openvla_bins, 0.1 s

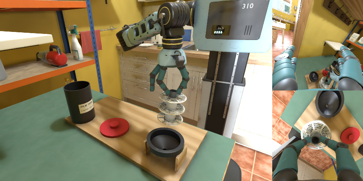R 112 -6 543, 4 91 42, -99 8 -7, 19, tips 17 -23 132, 19 12 130, -19 56 131, -19 -56 131. L 304 -238 247, -94 24 -25, -35 -68 65, 112, tips 19 66 131, 19 -66 131, -19 -66 131, -19 66 131. Base. Camera 410, -5 -91 -42

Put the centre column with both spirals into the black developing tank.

113 119 134 128 122 125 9 129 131 126 128 128 128 128 128 128 128 128 128 128 128 128 128 128 128 255 128 128 128 128 128 128 128 128 128 128 128 128 128 128 128
